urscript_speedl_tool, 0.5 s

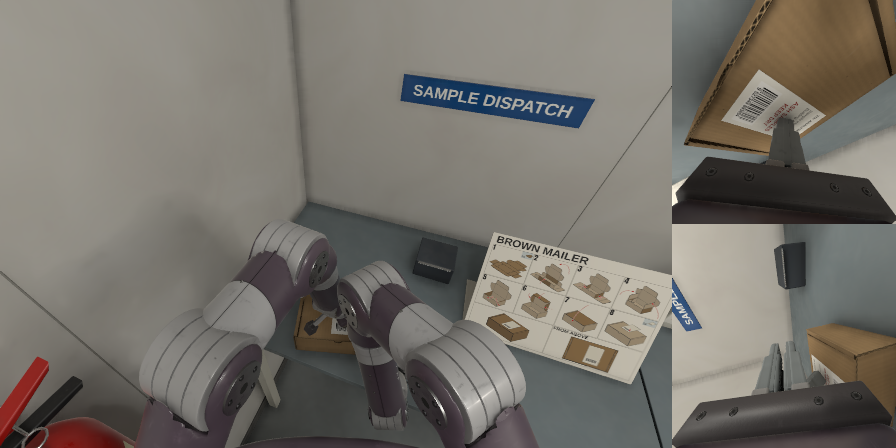R 135 719 407, 17 23 96, -2 97 -23, 8. L 35 786 475, 21 88 42, -45 -29 84, 0. Base. Camera 877, 0 70 72, 100 0 0

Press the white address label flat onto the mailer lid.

speedl(in_tool([0.138, -0.045, 0.040, -0.09, -0.15, 0.01]), a=5) # right
rq_move(114) # right
speedl(in_tool([0.021, -0.048, -0.042, 0.07, 0.06, -0.01]), a=5) # left
rq_move(255) # left
set_base([0.000, 0.000, 0.000])
